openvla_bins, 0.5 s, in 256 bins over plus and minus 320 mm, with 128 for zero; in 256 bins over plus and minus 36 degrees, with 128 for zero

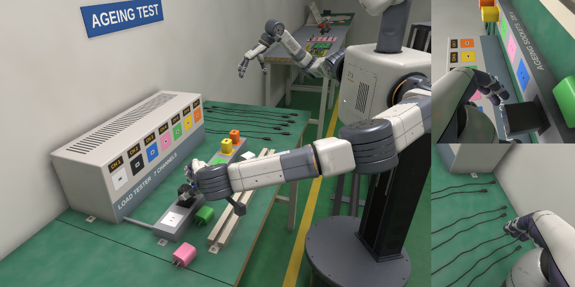R 181 -334 1395, 7 87 49, -99 14 -10, 96, tips 15 -12 123, 21 106 124, 4 106 125, -13 107 122, -28 104 102. L -81 130 846, -65 47 60, -33 54 -78, 56, tips 15 -10 124, 24 -82 125, 6 -82 125, -10 -41 61, -22 -39 55. Base. Camera 608, -7 -87 -49

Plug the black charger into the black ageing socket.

128 128 128 128 128 128 255 128 128 128 128 128 128 128 128 128 128 128 128 128 128 128 127 123 125 132 104 68 145 128 128 128 128 128 128 128 128 128 128 128 129 128 128 129 128 128 128
